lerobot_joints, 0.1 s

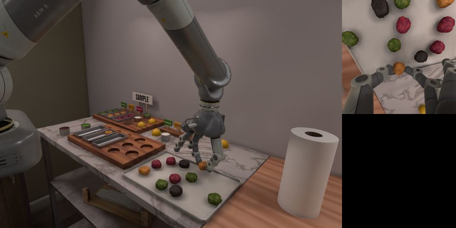R joints 47 44 33 99 -43 54 -97, 589 -208 46, 1 3 -100, 13 99 3, 29, tips 0 -28 175, 30 112 167, 0 25 177, -30 111 168. Torso joints 692. Base. Camera 85 -621 392, 63 73 -28, 76 -65 3
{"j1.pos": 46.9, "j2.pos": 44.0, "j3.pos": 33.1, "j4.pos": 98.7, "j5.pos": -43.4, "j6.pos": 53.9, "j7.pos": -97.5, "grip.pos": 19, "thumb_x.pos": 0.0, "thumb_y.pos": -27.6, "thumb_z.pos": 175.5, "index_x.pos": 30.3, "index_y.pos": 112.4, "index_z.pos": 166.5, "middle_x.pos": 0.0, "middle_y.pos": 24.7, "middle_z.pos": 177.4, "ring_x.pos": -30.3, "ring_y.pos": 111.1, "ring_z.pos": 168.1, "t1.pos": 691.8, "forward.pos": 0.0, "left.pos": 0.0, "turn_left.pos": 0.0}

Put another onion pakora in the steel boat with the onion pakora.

{"j1.pos": 47.8, "j2.pos": 39.9, "j3.pos": 35.7, "j4.pos": 101.7, "j5.pos": -42.8, "j6.pos": 55.9, "j7.pos": -101.5, "grip.pos": 9, "thumb_x.pos": 0.0, "thumb_y.pos": -20.3, "thumb_z.pos": 173.3, "index_x.pos": 30.3, "index_y.pos": 104.3, "index_z.pos": 171.5, "middle_x.pos": 0.0, "middle_y.pos": 14.8, "middle_z.pos": 174.3, "ring_x.pos": -30.3, "ring_y.pos": 106.8, "ring_z.pos": 170.9, "t1.pos": 691.9, "forward.pos": 0.2, "left.pos": 0.0, "turn_left.pos": 0.0}
